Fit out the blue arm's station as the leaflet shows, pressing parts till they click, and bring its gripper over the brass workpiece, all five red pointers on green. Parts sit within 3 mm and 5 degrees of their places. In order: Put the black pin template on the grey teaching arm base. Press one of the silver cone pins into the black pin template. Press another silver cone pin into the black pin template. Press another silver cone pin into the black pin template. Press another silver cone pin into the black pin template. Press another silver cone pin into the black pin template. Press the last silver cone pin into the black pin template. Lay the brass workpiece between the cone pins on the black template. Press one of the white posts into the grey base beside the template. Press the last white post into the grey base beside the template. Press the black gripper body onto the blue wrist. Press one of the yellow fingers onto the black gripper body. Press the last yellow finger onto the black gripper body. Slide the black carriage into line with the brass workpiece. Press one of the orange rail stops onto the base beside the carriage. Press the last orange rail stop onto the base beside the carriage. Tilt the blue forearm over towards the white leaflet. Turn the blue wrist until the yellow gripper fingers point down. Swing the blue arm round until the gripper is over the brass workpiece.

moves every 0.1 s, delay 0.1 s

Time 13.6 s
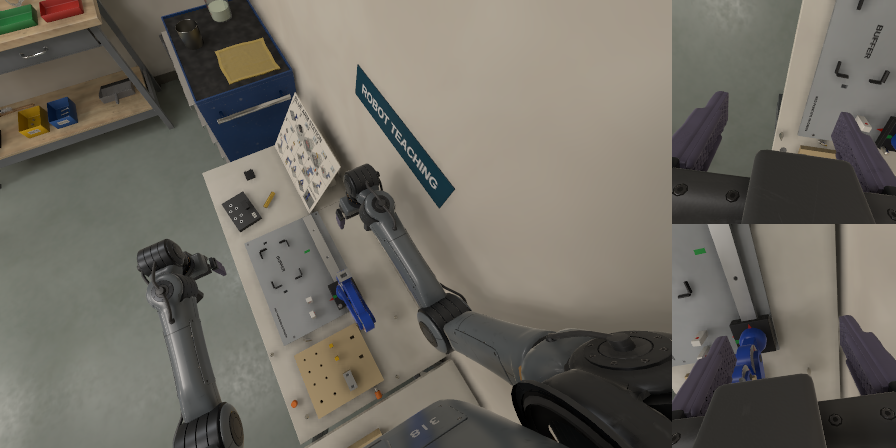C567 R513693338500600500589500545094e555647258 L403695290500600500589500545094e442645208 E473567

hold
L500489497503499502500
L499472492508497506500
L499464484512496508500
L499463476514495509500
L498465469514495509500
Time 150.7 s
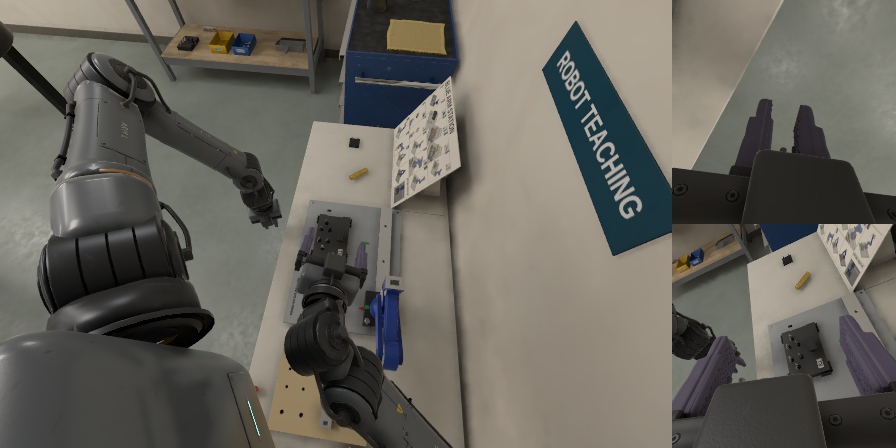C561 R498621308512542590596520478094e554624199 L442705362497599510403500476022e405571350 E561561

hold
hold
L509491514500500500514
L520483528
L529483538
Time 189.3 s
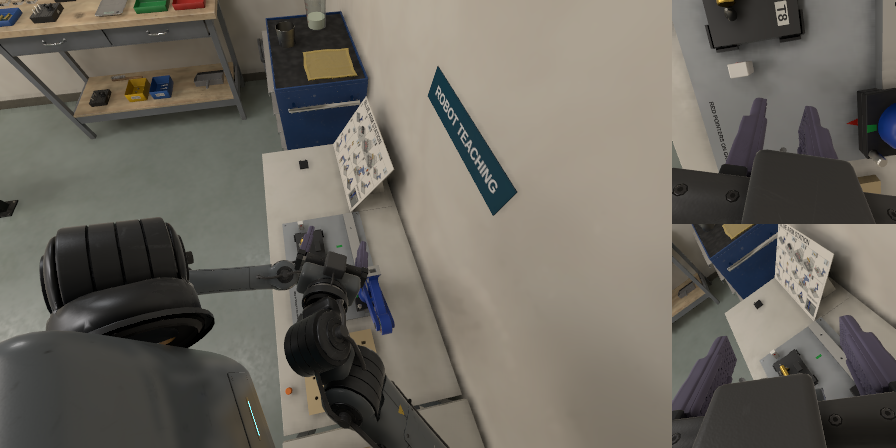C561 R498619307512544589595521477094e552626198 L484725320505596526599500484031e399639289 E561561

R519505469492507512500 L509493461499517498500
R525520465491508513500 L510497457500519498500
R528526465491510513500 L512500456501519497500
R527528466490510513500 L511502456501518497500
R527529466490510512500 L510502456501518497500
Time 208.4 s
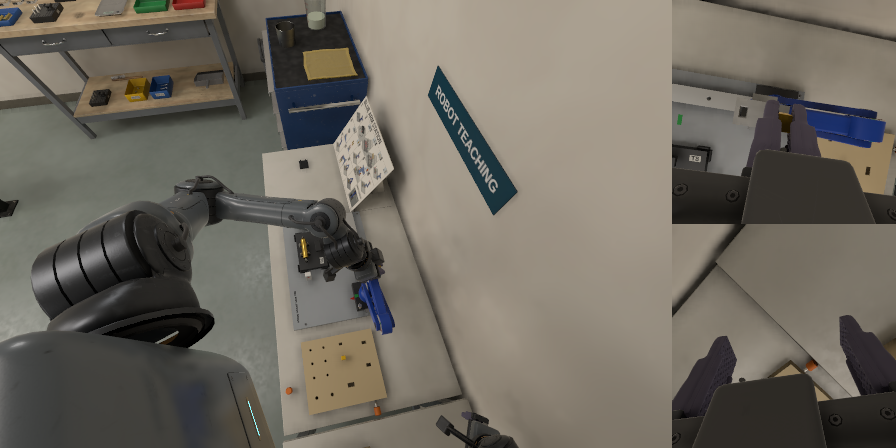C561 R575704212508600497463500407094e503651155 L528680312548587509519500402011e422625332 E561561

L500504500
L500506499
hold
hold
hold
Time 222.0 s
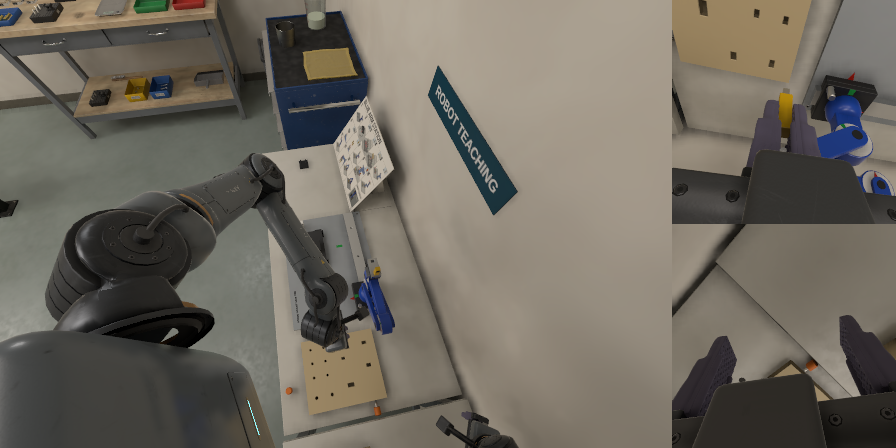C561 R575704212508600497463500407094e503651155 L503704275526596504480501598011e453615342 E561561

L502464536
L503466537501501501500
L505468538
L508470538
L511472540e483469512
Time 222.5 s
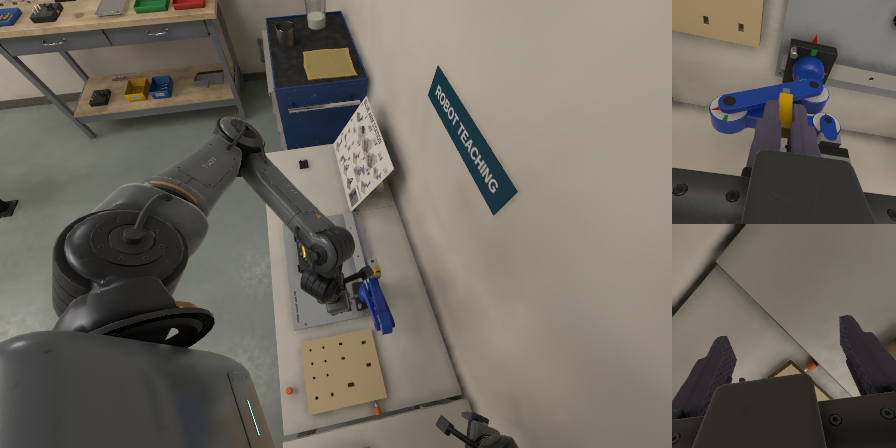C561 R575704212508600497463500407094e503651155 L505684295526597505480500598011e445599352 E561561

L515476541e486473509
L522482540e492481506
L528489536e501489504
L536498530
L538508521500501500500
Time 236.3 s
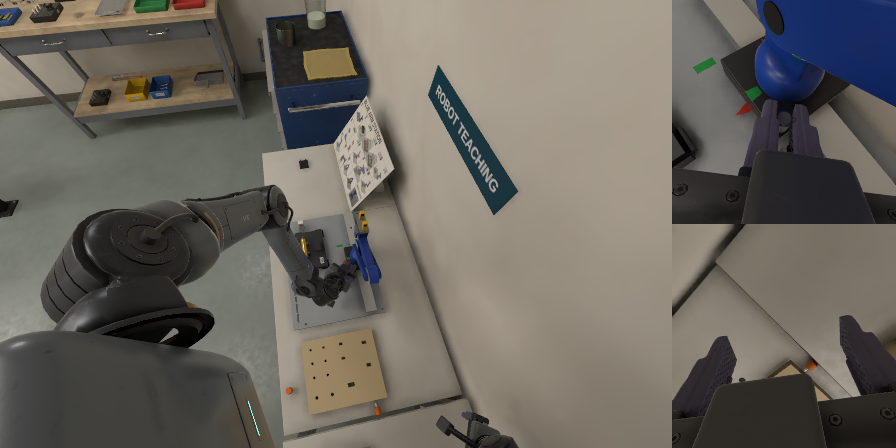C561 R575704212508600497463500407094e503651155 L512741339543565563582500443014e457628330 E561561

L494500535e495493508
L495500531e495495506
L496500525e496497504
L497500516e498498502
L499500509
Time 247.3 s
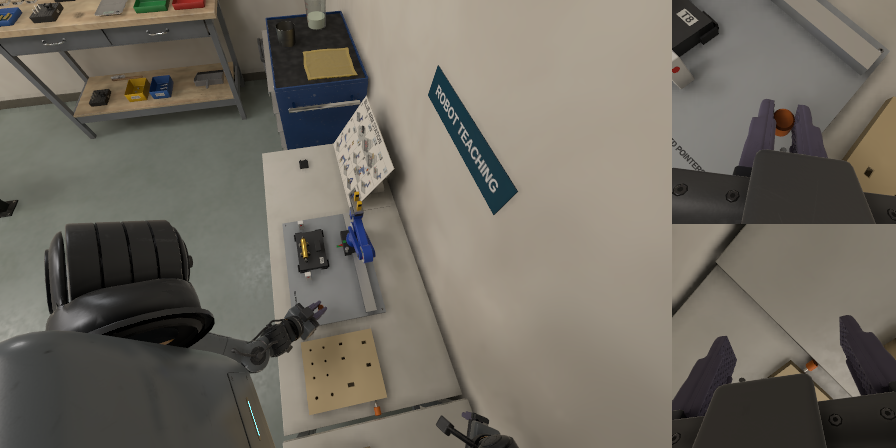C561 R575704212508600497463500407094e504651155 L487734301552565555573500431019e396639269 E561561

L529502544501488500500
L529503543501488500500
L529503543501487500500
L529502543502487499500
L528503543502488499500
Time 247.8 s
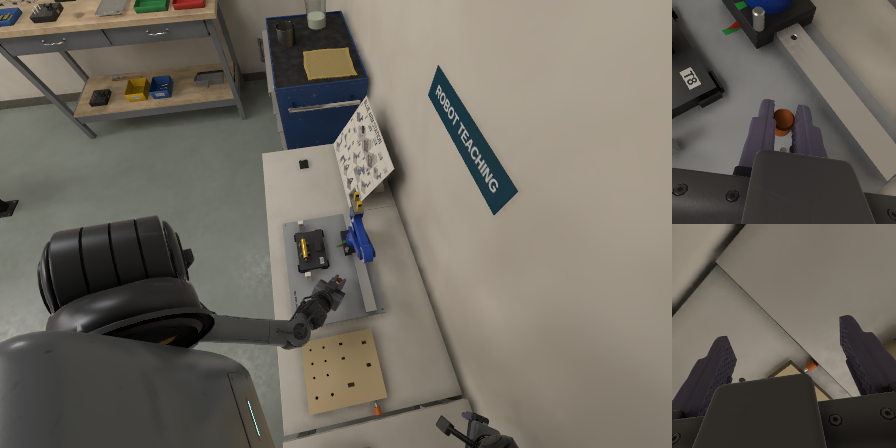C561 R575704212508600497463500407094e504651155 L503736325537564567587501451019e416648271 E561561

L527504543502488499500
L526506542502488499500
L524509540502488499500
L517508529502491499500
L508504513
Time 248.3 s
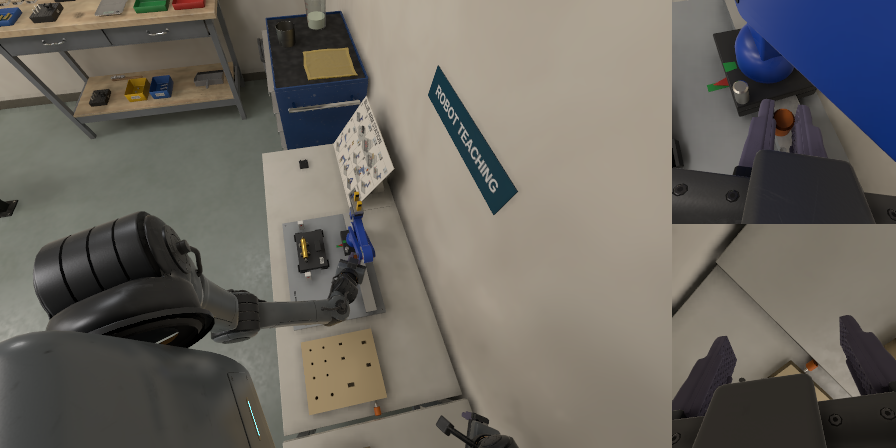C561 R575704212509600497463500407094e503651155 L518739348522560577596501472019e446652276 E561561

hold
hold
hold
hold
L500501499
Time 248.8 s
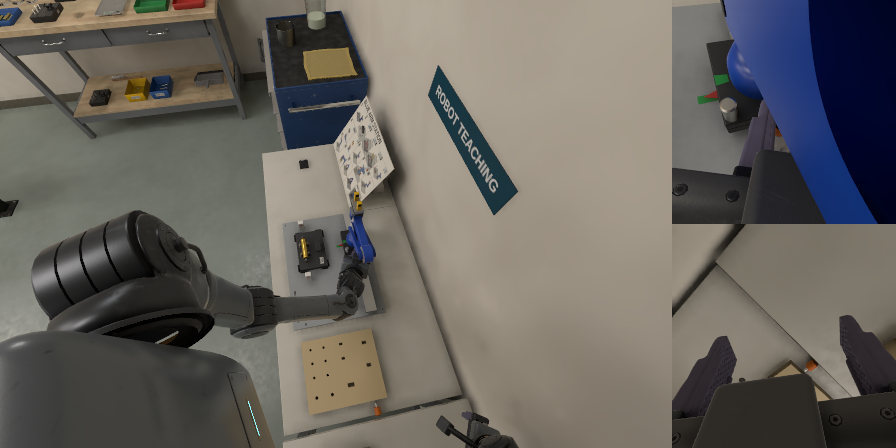C561 R575704212508600497463500407094e503651155 L520740351520559578597500475019e452651278 E561561

L500503499
L501504500
L501504500
L500504500
L499505499
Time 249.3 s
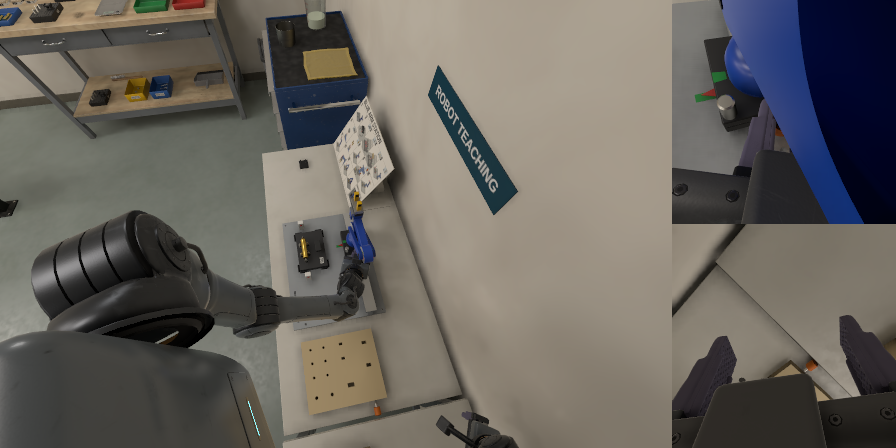C561 R575704213508600497463500407094e503651155 L520742351520559578597500475019e454651278 E561561

L500505500
L500505500
hold
hold
hold
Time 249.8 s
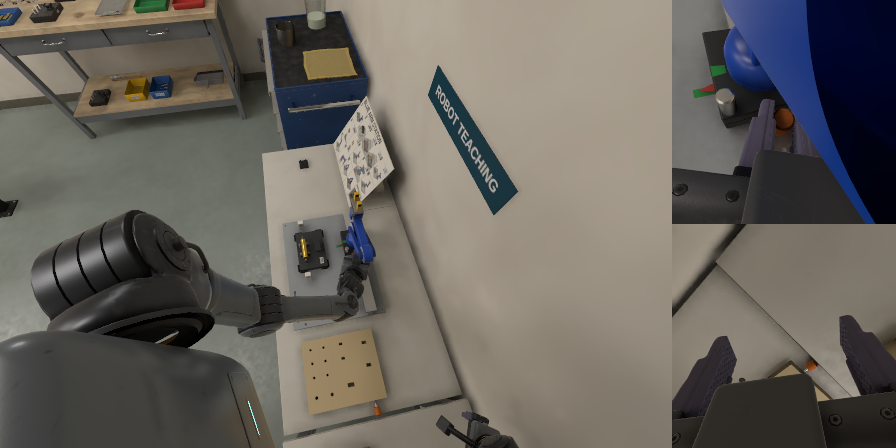C561 R575704212508600497463500407094e503651155 L520744351520559578597500475019e456650279 E561561

L500501500
L500503500
L501504500
L500504500
L500505500
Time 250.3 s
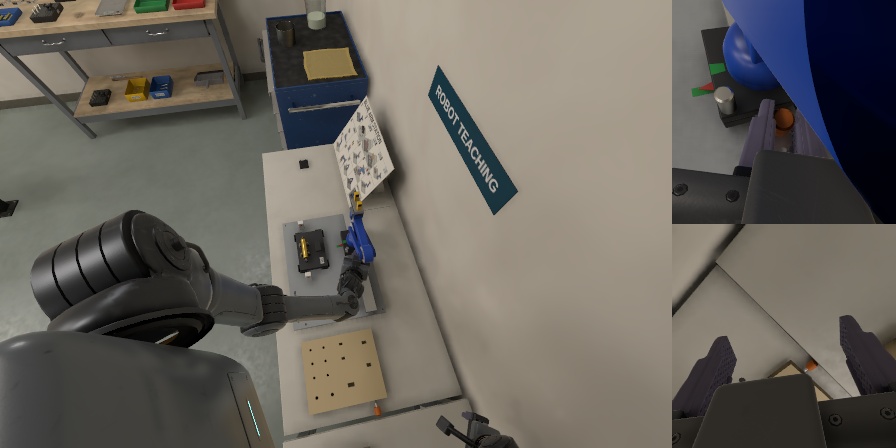C561 R575704212508600497463500407094e504651155 L520745351520559579597501475019e458650279 E561561

L500507500
hold
hold
L500503500
L500500500
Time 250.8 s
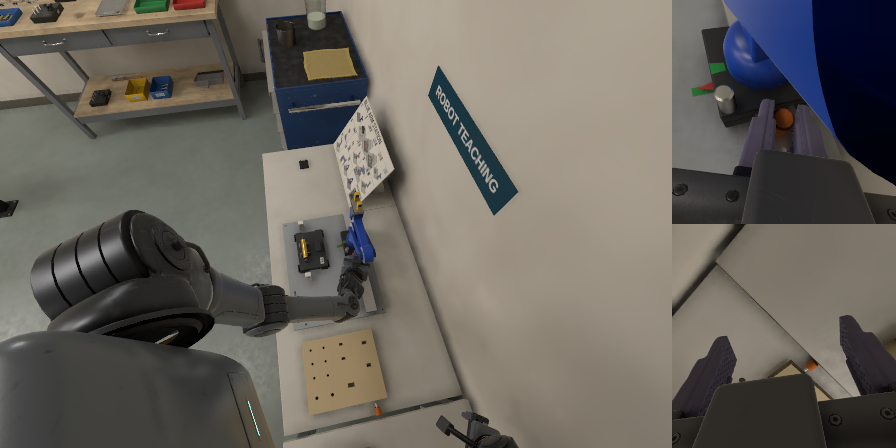C561 R575704213508600497463500407094e503651155 L520745351520558579597500476019e459650279 E561561

L500499500
hold
hold
R494498501501493501460 L501499500499500500510
R487497502502485502460 L501499500500500500507
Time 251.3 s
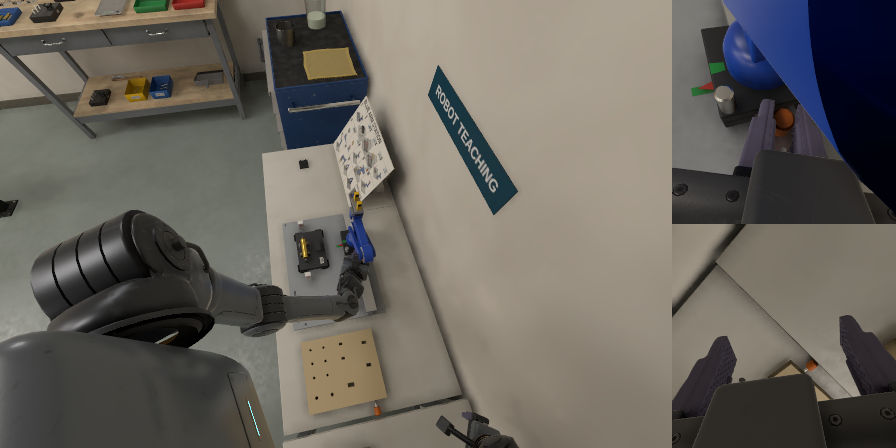C561 R575704213508600497465500406094e503651155 L520745351520559578597500475019e457650279 E561561

R483501503502482501460
R483505503502482501500
R482507503502482501500
R482508503503481501460
R482509503503481500466
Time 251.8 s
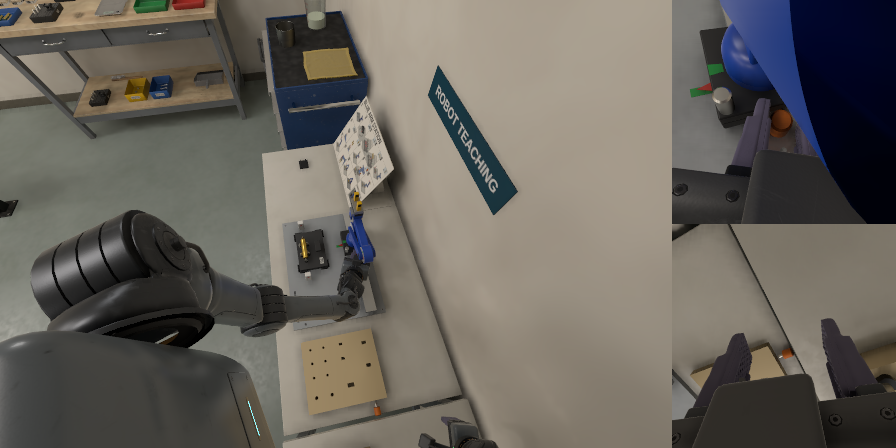C561 R565705214506600504498504400057e493651155 L520745351520559578597500475026e458650279 E561561

R483510503502482500500 L499499499
R484510502502482500500 L497494492
R484510502503482500500 L494489485499499500500e475504492
R482511502503482500500 L482483478496496499500e462504486
R483511503503481499500 L470478474494493498500
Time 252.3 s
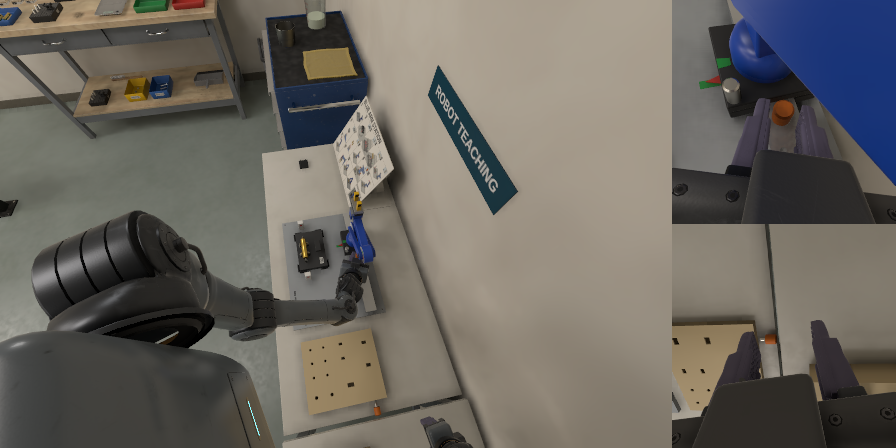C561 R556711216503599510533509406040e481649158 L518741347519560578597500477026e452651277 E561561

R484512502503481499500 L460478476493491498500
R485512502504482499500 L456479480493490499500
R485512504504482498500 L454478485494489499500
R485513503503482498500 L452478487494489498500
R485513501503482498500 L452479487494489499500e461489485
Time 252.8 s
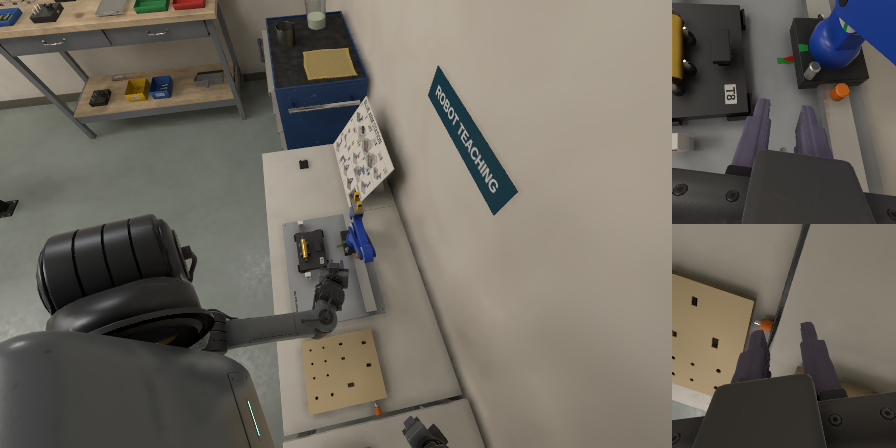C561 R547718217501598517564513424030e472647160 L496729335508569572600495495026e427650265 E561561

R485513502504482498500 L451478490494489499500
R486514503504482497500 L452477493494489499500
R487513502504482497500 L452476493494489500500
R487514501504482497500 L454475494494489500500
R488515502504482497500 L454473497495488500500
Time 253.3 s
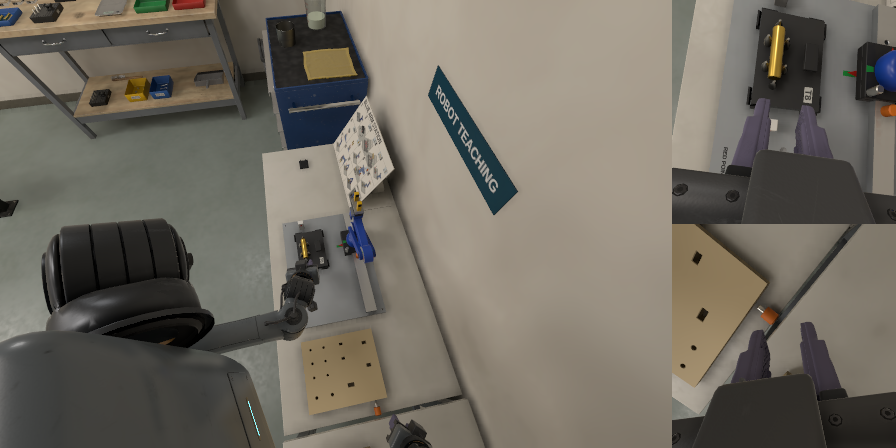C561 R540725218498597524587514452030e469645159 L469716330495578563599493516026e408643256 E561561

R488515502504482496500 L455472499495488500500e476485492
R490515503505482496500 L456471500495489500500
R490517502505482496500 L456470502496489500500
R491517502504482496500 L456471504496488501500
R492517501504482496500 L456477505495488501500
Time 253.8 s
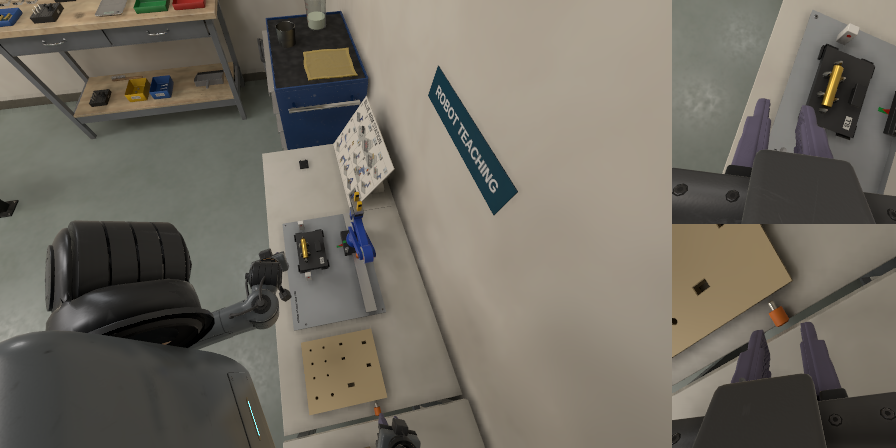C561 R534734219496595531599509485030e472646153 L445700330483583553593495537026e395634251 E561561

R494517502505483495500 L458486506496488501500
R495518502505483495500 L471510504496489501500
R498517500504484495500 L487531501497490501500
R501509499503491497500 L497525500498494501500e509508502
L499508500e501503503
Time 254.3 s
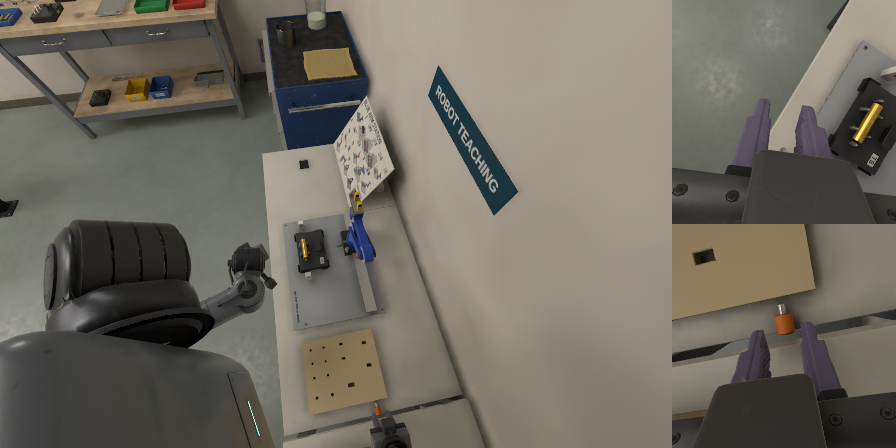C561 R531743220494593536599500517030e480647147 L429703331472587542583500555026e392632249 E561561

hold
R499500501 L500500500
hold
hold
hold
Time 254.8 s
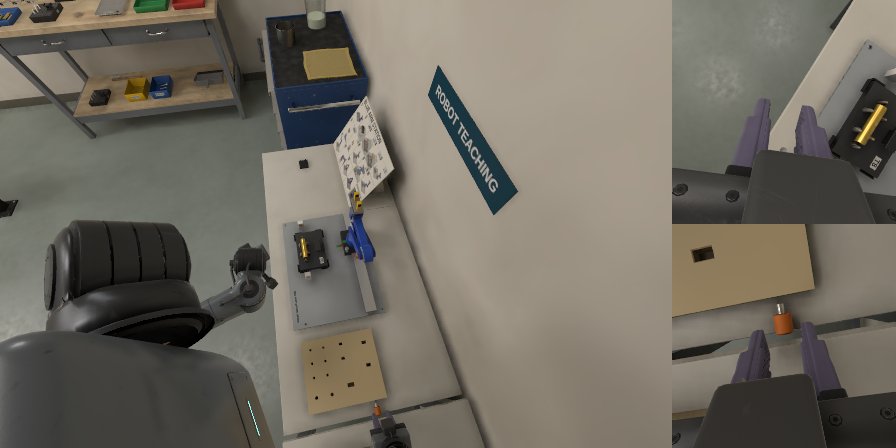C561 R531743220493593537598500517030e480647146 L429703331472587542583500555026e393632250 E561561

R498510503499499500500
R497520507
R498521508
R499518507
R499514505
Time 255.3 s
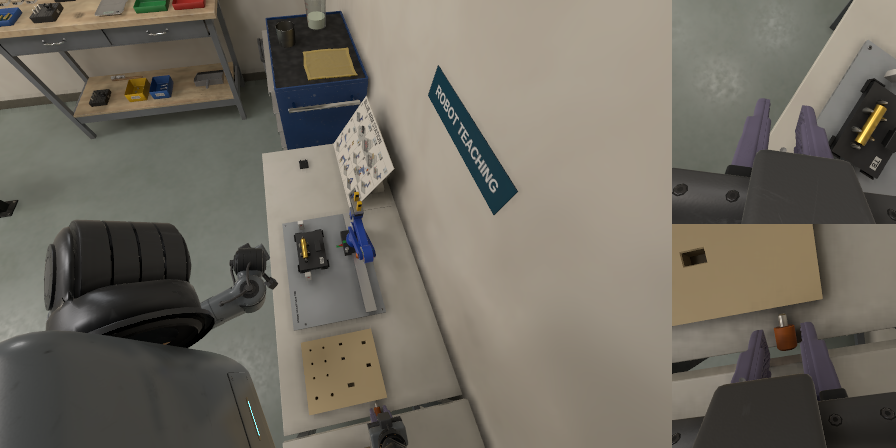C561 R530751223493593536598500518030e484649149 L429703332472587542583500555026e393632250 E561561

R499510504
hold
R501501500
hold
R500501500
hold
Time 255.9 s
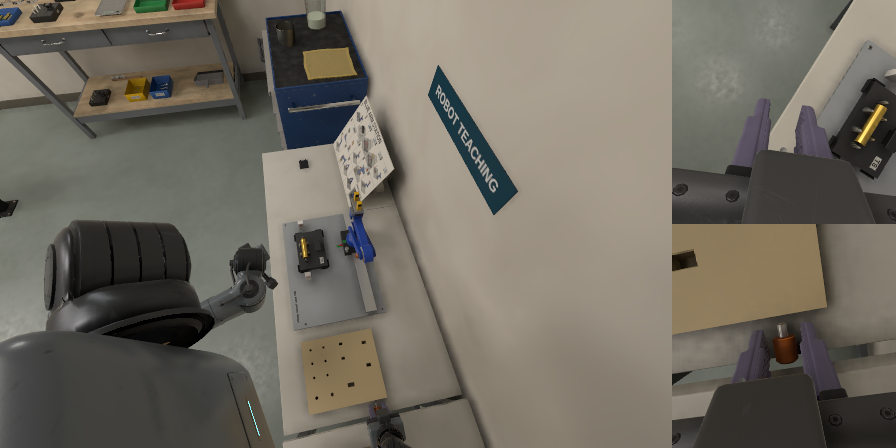C561 R530754224493593536598500518030e486650151 L429703331472587542583500555026e393632250 E561561

R500500500500500500470
hold
hold
hold
hold
hold
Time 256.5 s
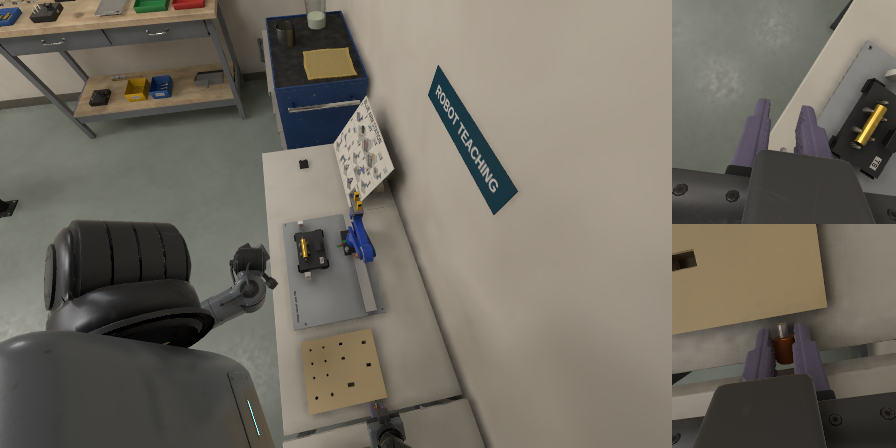C561 R530755224493593536598500518019e486650151 L429703331472587542583500555026e393632250 E561561

R500498500
R500491500
R500483500e489497496
R500479500
R499479501501499499500
